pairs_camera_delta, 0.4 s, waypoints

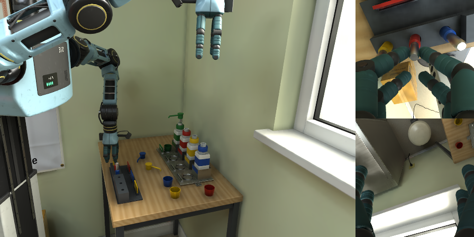R 71 -165 651, -4 95 31, 7 -30 95, 112, tips 19 -66 131, 19 66 131, -19 66 131, -19 -66 131. L -302 182 1208, -4 95 31, 8 31 -95, 10, tips 18 12 131, 19 -14 131, -19 -12 131, -19 13 131. Base. Camera 642, 4 -95 -31

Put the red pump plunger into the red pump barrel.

R: position x=+0 y=+0 z=+0 | L: position x=+0 y=-3 z=-1 grip=-10 thumb thumb_x=+0 thumb_y=-18 thumb_z=-10 index index_x=+0 index_y=+27 index_z=-14 middle middle_x=+0 middle_y=+27 middle_z=-15 ring ring_x=+0 ring_y=-26 ring_z=-14 | base forward=+0 left=+0 turn_left=+0.0
